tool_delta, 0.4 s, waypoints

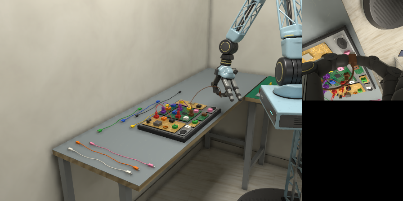R 379 617 1663, -14 99 -10, 48 -2 -88, 10, tips 0 -18 157, 30 126 156, 0 15 159, -30 126 155. Base. Camera 739, -1 36 93, 100 3 0

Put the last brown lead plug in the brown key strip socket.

R476507504498500494490t500521486i500501499m500466476r500500500 B496500478
